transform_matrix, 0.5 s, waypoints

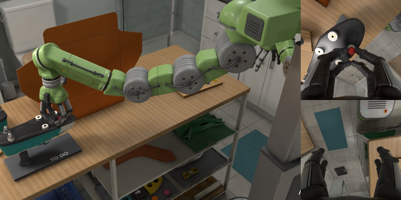R 415 -343 113, 0 0 -100, 0 100 0, 126, tips 18 -74 147, 18 74 147, -18 74 147, -18 -74 147. L 364 726 187, -5 4 -100, -71 -71 1, 13, tips 19 15 146, 18 -14 146, -18 -5 143, -18 7 143. Base. Camera -639 887 982, 71 -38 -59, -47 -88 1
right matrix: -1.000 0.000 -0.002 0.415 0.000 1.000 0.000 -0.343 0.002 0.000 -1.000 0.113; gripper: 0.126; thumb: 0.018 -0.074 0.147; index: 0.018 0.074 0.147; middle: -0.018 0.074 0.147; ring: -0.018 -0.074 0.147
left matrix: 0.704 -0.708 -0.048 0.364 -0.707 -0.706 0.040 0.726 -0.062 0.006 -0.998 0.187; gripper: 0.013; thumb: 0.019 0.015 0.146; index: 0.018 -0.014 0.146; middle: -0.018 -0.005 0.143; ring: -0.018 0.007 0.143
base: 0.000 0.000 0.000

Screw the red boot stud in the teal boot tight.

right matrix: -1.000 0.000 -0.001 0.416 0.000 1.000 0.000 -0.343 0.001 0.000 -1.000 0.113
left matrix: -0.391 -0.920 0.033 0.383 -0.918 0.392 0.057 0.730 -0.065 -0.008 -0.998 0.186; gripper: 0.000; thumb: 0.019 0.006 0.142; index: 0.018 -0.003 0.141; middle: -0.018 -0.001 0.141; ring: -0.018 0.002 0.141
